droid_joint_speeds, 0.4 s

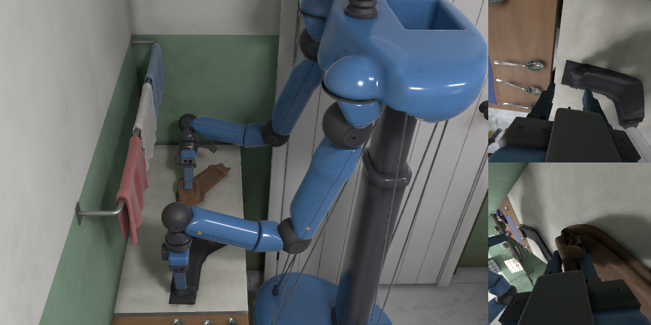R joints 19 12 79 45 -104 -13, 483 -196 827, 0 73 -69, 0 -69 -73, 34. L joints 5 9 105 0 -114 -5, 479 248 884, 0 0 -100, 0 -100 0, 55. Torso joints 698. Base. Camera 364 1187 2014, -4 -79 -62, -100 4 2

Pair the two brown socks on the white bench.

[-0.13, -0.10, 0.41, -0.32, -0.05, 0.27, 0.56, 0.00, 0.00, 0.00, 0.00, 0.00, 0.00, 0.41, 0.000, 0.000, 0.000, 0.000]
